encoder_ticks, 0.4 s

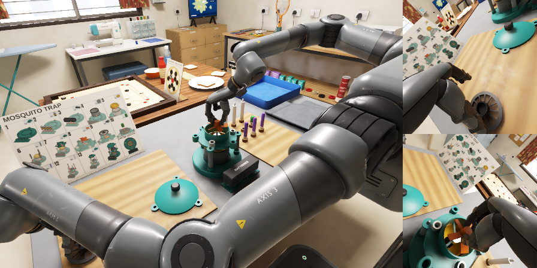R joints 96 36 -82 95 -111 60 -121, 504 131 197, 0 0 -100, 87 49 0, 13, tips 17 30 123, 25 62 125, 6 58 125, -14 42 56. L joints 4 69 14 65 98 -81 -67, 453 642 88, 0 -1 -100, -78 62 0, 96, tips 17 14 121, 29 -103 125, 6 -108 124, -18 -108 121. Torso joints 604. Base. Camera -22 574 598, 68 -48 -55, -60 -80 -4
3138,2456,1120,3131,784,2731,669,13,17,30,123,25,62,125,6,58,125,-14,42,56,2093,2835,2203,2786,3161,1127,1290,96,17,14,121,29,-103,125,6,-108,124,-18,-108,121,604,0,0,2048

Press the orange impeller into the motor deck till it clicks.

3139,2454,1120,3130,784,2731,669,0,18,45,119,24,55,122,6,50,121,-13,42,56,2144,2811,2168,2700,3142,1122,1206,96,17,14,122,29,-106,123,6,-108,124,-18,-107,120,604,0,0,2048
